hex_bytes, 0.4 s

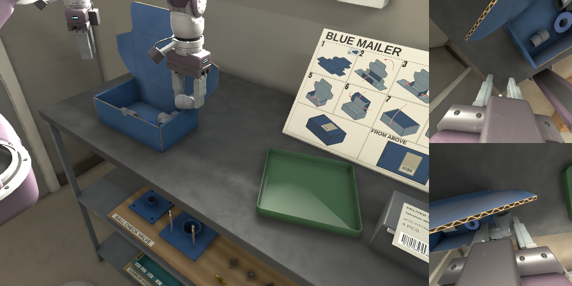R -49 372 653, 1 100 -1, 82 -1 -57, 53. L -350 335 833, -1 100 0, 12 0 -99, 34. Base. Camera 505, 2 62 79, 100 -4 0

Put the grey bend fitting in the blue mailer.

84B33E7FB8038027F57C57FC7FD801800800800A42800800800
